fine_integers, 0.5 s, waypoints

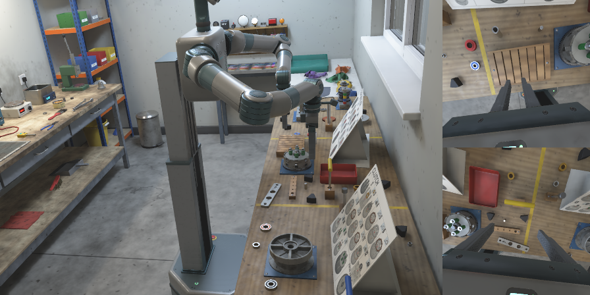R 524 -274 221, -1 1 -100, 0 -100 -1, 121. L 378 242 129, 0 0 -100, 1 -100 0, 29. Base. Camera 543 -1889 953, -22 89 -40, 98 20 -10
52417,-27396,22110,-31342,56,140,12150,37768,24237,12941,-31410,-135,-1,2949,0,0,0

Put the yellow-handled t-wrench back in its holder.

49483,-27395,23481,-31312,45,308,12800,37820,24240,12926,-31416,-136,0,2949,-2,-1,-3
